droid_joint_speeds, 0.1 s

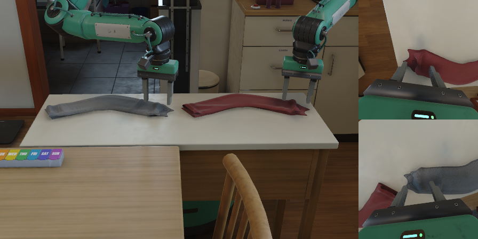R joints 40 22 -61 94 45 -97 71, 535 -90 843, -1 -3 -100, -24 -97 3, 60. L joints 44 54 -67 98 63 -77 26, 534 331 841, -1 -3 -100, -25 -97 3, 60. Torso joints 753. Base. Camera 1650 -74 1377, -88 4 -48, 4 100 1

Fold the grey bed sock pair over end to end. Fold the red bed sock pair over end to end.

[0.00, 0.00, 0.00, 0.00, 0.00, 0.00, 0.00, 0.45, 0.00, 0.00, 0.00, 0.00, 0.00, 0.00, 0.00, 0.45, 0.000, 0.000, 0.000, 0.00]
